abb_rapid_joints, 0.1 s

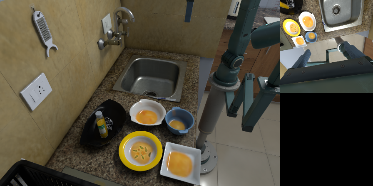R joints -34 0 70 0 109 34, 264 176 1340, 0 0 -100, 0 -100 0, 110. Camera 254 928 1589, 21 -70 -68, -96 -26 -2
MoveAbsJ [-33.7,0.4,70.1,-0.1,109.4,33.8], vmax, fine, tool0;
g_MoveTo 110.0;

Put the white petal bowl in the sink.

! wait
